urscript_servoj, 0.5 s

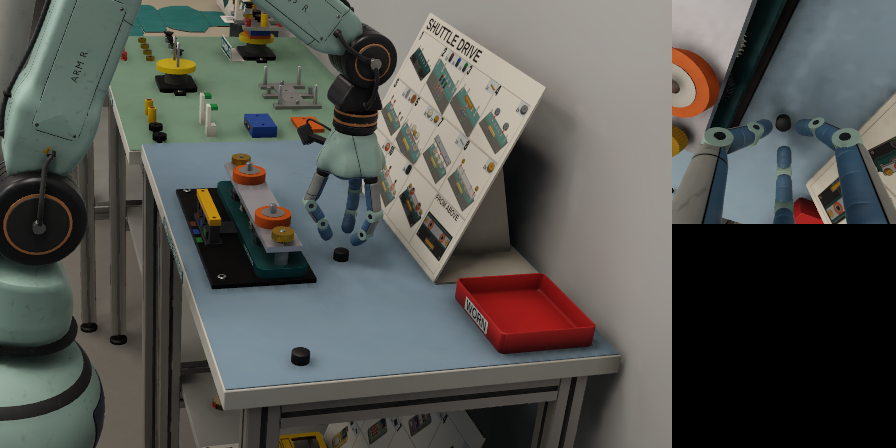R joints -4 1 113 -1 55 4, 380 25 45, -1 0 -100, 100 -1 -1, 31, tips 0 -24 147, 20 12 147, -20 12 147. Torso joints 147. Base. Camera -57 -1230 639, 29 87 -40, 96 -29 8
servoj([-0.0651, 0.0217, 1.9809, -0.0099, 0.9519, 0.0772])
rq_move(199)
set_thumb([0.000, -0.024, 0.147])
set_index([0.020, 0.012, 0.147])
set_middle([-0.020, 0.012, 0.147])
set_torso([0.147])
set_base([0.000, 0.000, 0.0000])

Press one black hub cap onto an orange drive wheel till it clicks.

servoj([-0.0632, 0.0614, 2.0247, -0.0102, 0.8683, 0.0761])
rq_move(198)
set_middle([-0.021, 0.012, 0.147])
